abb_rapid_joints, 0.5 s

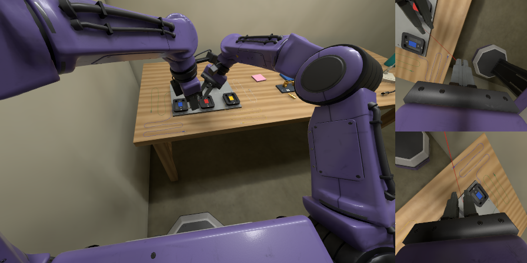R joints 130 8 21 60 37 -87 56, 612 -88 162, -9 53 -84, 45 78 44, 16. L joints 160 -9 34 86 21 -72 157, 482 -42 224, 11 -18 -98, -97 -24 -6, 3. Torso joints 628. Camera 125 -9 537, 61 -8 -79, -12 -99 0
T_ROB_R: MoveAbsJ [129.7,7.5,21.5,60.3,37.1,-86.8,56.2], vmax, fine, tool0;
T_ROB_R: g_MoveTo 16.0;
T_ROB_L: MoveAbsJ [159.6,-8.7,33.9,85.9,20.7,-72.0,157.5], vmax, fine, tool0;
T_ROB_L: g_MoveTo 3.0;
Set_torso [628.0];

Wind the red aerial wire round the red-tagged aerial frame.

T_ROB_R: MoveAbsJ [129.9,7.5,21.5,60.6,37.1,-86.7,56.1], vmax, fine, tool0;
T_ROB_L: MoveAbsJ [162.2,-7.7,34.6,88.2,21.3,-72.5,158.1], vmax, fine, tool0;
T_ROB_L: g_MoveTo 0.2;
